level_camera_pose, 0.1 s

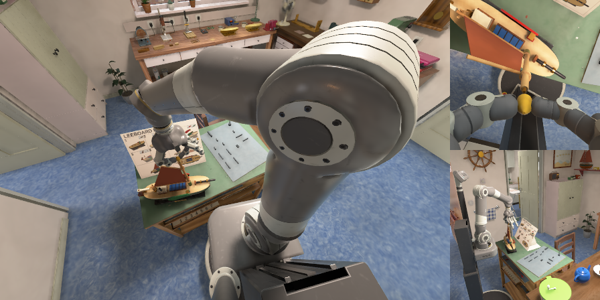R -194 528 327, -1 100 -3, 76 3 64, 11, tips 0 -19 157, 30 108 170, 0 15 159, -30 96 176. Camera 871, 0 82 58, 100 0 0
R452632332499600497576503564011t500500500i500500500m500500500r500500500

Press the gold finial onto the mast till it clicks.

R451634332499600497576502564000t500506497m500490496r500501499
